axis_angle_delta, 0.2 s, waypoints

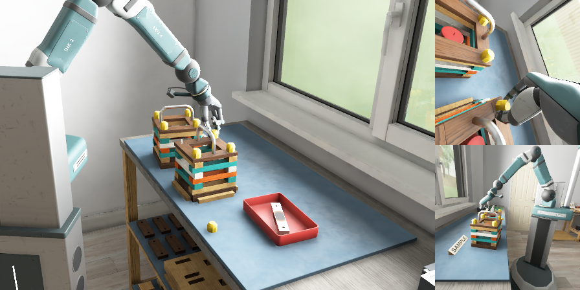R 373 -448 177, -24 -18 -96, 85 -52 -11, 14, tips 16 26 125, 15 65 126, 7 43 74. Base. Camera -1036 -506 714, 92 3 -38, 4 -100 3

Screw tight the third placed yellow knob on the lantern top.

position: -0.1 -0.2 0.0; rotation: 0.38 -0.35 -0.86 24.0; gripper: 0.0; thumb: 0.1 2.3 -0.7; index: 0.3 -1.7 -0.7; middle: 0.0 0.0 -0.3
base: 0.0 0.0 0.0
